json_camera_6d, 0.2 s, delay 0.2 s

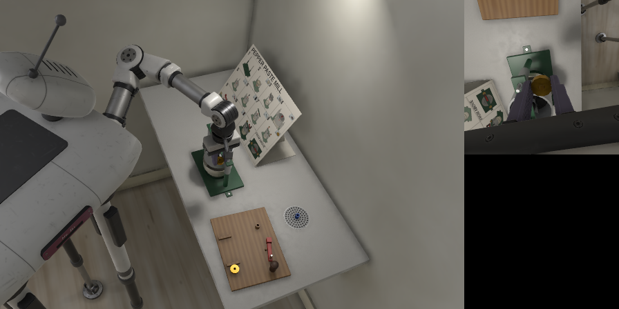R -42 18 1360, -9 61 79, -89 30 -33, 27. Camera 1304, 9 -61 -79
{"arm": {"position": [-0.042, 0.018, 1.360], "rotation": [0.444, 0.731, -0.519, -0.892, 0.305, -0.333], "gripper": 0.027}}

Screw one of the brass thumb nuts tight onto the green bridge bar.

{"arm": {"position": [-0.057, -0.092, 1.402], "rotation": [0.656, 0.630, -0.416, -0.750, 0.480, -0.455], "gripper": 0.000}}
